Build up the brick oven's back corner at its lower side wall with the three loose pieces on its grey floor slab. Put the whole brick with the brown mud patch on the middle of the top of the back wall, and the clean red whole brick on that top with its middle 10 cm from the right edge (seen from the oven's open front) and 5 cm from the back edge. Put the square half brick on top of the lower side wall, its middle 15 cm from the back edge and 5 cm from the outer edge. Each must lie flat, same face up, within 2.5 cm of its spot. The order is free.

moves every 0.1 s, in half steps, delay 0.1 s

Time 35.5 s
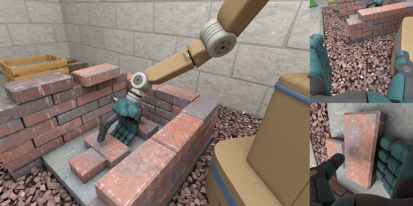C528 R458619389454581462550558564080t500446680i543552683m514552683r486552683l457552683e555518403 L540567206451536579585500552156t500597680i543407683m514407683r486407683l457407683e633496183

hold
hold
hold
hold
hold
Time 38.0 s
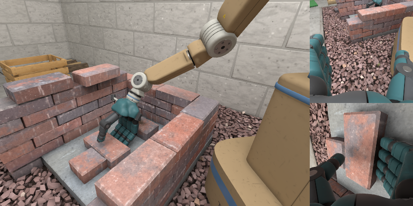C528 R458619389454581462550558564080t500446680i543552683m514552683r486552683l457552683e555518403 L540567206451536579585500552156t500597680i543407683m514407683r486407683l457407683e633496183

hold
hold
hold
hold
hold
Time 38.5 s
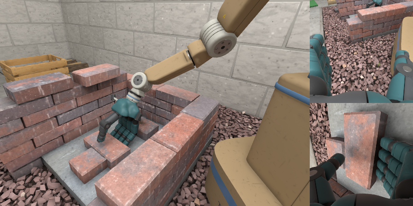C528 R458619389454581462550558564080t500446680i543552683m514552683r486552683l457552683e555518403 L540567206451536579585500552156t500597680i543407683m514407683r486407683l457407683e633496183

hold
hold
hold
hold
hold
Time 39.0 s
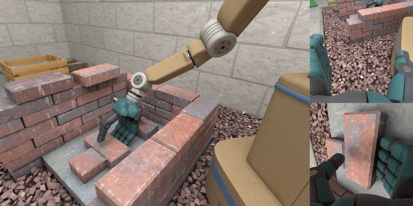C528 R458619389454581462550558564080t500446680i543552683m514552683r486552683l457552683e555518403 L540567206451536579585500552156t500597680i543407683m514407683r486407683l457407683e633496183

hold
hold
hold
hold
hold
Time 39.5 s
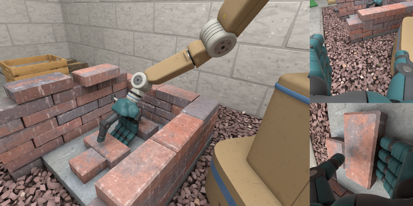C528 R458619389454581462550558564080t500446680i543552683m514552683r486552683l457552683e555518403 L540567206451536579585500552156t500597680i543407683m514407683r486407683l457407683e633496183

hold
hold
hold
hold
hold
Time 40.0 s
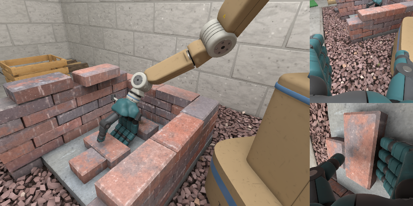C528 R458619389454581462550558564080t500446680i543552683m514552683r486552683l457552683e555518403 L540567206451536579585500552156t500597680i543407683m514407683r486407683l457407683e633496183

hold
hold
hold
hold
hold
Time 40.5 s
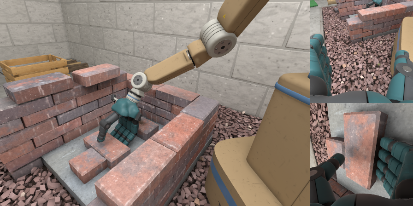C528 R458619389454581462550558564080t500446680i543552683m514552683r486552683l457552683e555518403 L540567206451536579585500552156t500597680i543407683m514407683r486407683l457407683e633496183

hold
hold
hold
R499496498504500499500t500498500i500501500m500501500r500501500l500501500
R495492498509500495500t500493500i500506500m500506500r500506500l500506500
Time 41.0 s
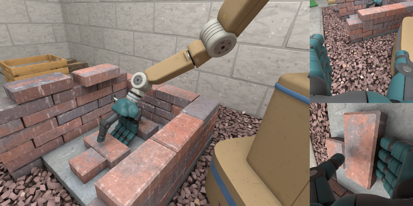C528 R458619389454581462550558564080t500446680i543552683m514552683r486552683l457552683e555518403 L540567206451536579585500552156t500597680i543407683m514407683r486407683l457407683e633496183

R492486496514502493500t500487500i500512500m500512500r500512500l500512500
R489482498518504491500t500483500i500516500m500516500r500516500l500516500
R487482498519504489500t500480500i500517500m500517500r500517500l500517500
R480484498521504488500t500480500i500519500m500519500r500519500l500519500
R478486499524504489500t500484500i500516500m500516500r500516500l500516500
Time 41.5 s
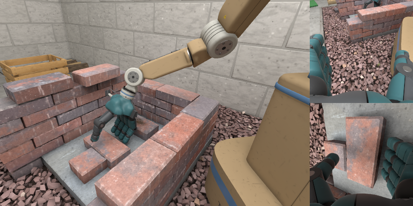C528 R455614389461589477556543571114t500429681i543569684m514569684r486569684l457569684e556518402 L540567206451536579585500553156t500597680i543407683m514407683r486407683l457407683e633496183

R478490499524504489500t500488500
R474492499523504488500
R472496499523506488500
R472496499523506488500
R474496499523504488500
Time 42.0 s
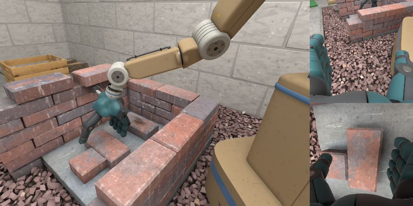C528 R449612389471596499563520575141t500415681i543582684m514582684r486582684l457582684e546518394 L540567206451536579585500553156t500597680i543407683m514407683r486407683l457407683e633495183

R476496498522502490500
R480498497518502491500
R487500498513502493500
R491498499509502495500
hold
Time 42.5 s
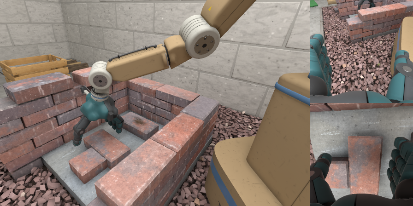C528 R444611389479597514565503576142t500415681i543583684m514583684r486583684l457583684e534515384 L540567206451536579585500553156t500597680i543407683m514407683r486407683l457407683e633495183

hold
hold
hold
hold
hold
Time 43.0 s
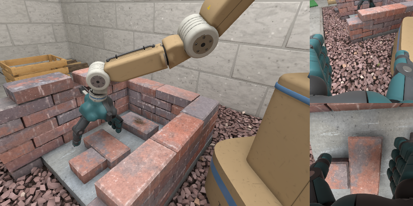C528 R443611389480597516566501575142t500415681i543583684m514583684r486583684l457583684e532515383 L540567206451536579585500553156t500597680i543407683m514407683r486407683l457407683e633495183

hold
hold
hold
hold
hold
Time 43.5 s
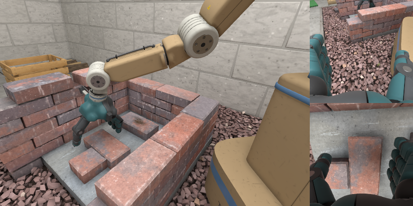C528 R443611389480597516566501575142t500415681i543583684m514583684r486583684l457583684e532515383 L540567206451536579585500553156t500597680i543407683m514407683r486407683l457407683e633495183

hold
hold
hold
hold
R503510501e492504494 L503510501e496508499
